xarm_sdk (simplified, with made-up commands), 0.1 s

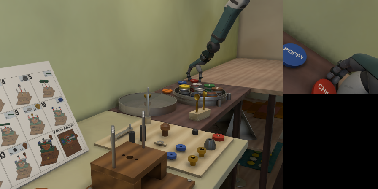R 679 -215 880, 0 0 -100, 94 -35 0, 61, tips 15 9 124, 24 85 125, 6 84 125. Base. Camera 160 1484 1250, 45 -86 -26, -89 -46 -1
arm.set_servo_cartesian([679.2, -214.6, 879.6, -179.7, 0.0, 69.5])
arm.set_gripper_position(538)
arm.move_thumb(14.9, 8.8, 124.2)
arm.move_index(23.7, 84.6, 125.3)
arm.move_middle(6.2, 84.4, 124.8)
base.move(0.0, 0.0, 0.0)

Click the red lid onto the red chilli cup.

arm.set_servo_cartesian([679.2, -214.4, 878.6, -179.8, -0.1, 69.6])
arm.set_gripper_position(523)
arm.move_thumb(14.9, 11.4, 124.2)
arm.move_index(23.7, 82.0, 125.2)
arm.move_middle(6.2, 81.8, 124.8)
base.move(-0.1, 0.0, 0.0)
